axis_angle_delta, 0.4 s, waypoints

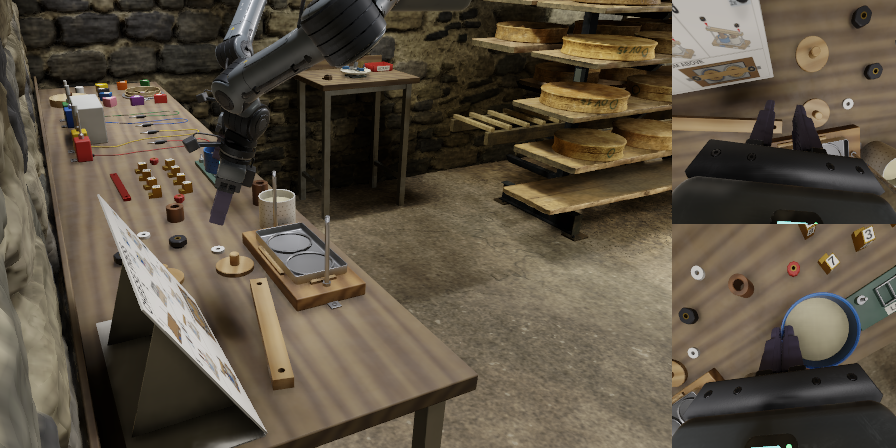R 427 -283 158, 33 -6 -94, -19 -98 0, 5. L 446 200 184, 32 -3 -95, -9 -100 0, 28. Base. Camera 458 1302 653, -21 -89 -41, -98 22 1

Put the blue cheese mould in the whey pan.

right position: -9.5 11.1 0.4; rotation: -0.02 0.00 1.00 20.0; gripper: 0.0
left position: 0.0 0.1 0.0; rotation: 0.99 0.13 0.11 0.1
base: 0.0 0.0 0.0
